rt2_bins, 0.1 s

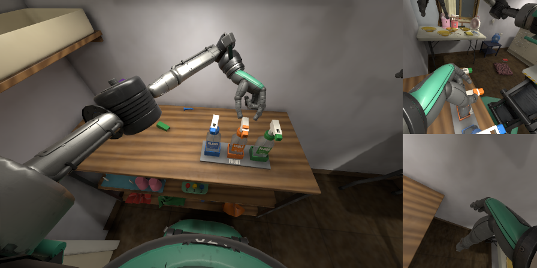R 490 -498 351, 0 0 -100, 99 -17 0, 96, tips 15 -12 123, 21 106 124, 4 106 125, -13 107 122, -28 104 102. L 444 -99 255, -70 5 -71, 10 100 -2, 18, tips 15 -24 125, 15 -70 126, 6 -43 74, -10 -40 66, -21 -39 60. Base. Camera 127 9 545, 62 8 -78, 11 -99 -1

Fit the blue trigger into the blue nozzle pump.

0 128 128 128 128 128 128 0 128 128 128 128 128 128 128 128 128 128 128 128 128 128 128 128 128 129 128 128 128 208 128 128 128 128 128 128 128 128 128 128 128 128 128 128 128 128 128 128
